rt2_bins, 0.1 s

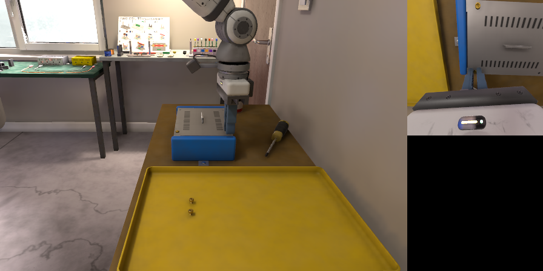R 614 391 72, 0 0 -100, -47 88 0, 7. Camera 754 -218 332, -29 86 -41, 95 32 2

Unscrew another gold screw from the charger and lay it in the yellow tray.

0 128 128 128 128 128 170 255
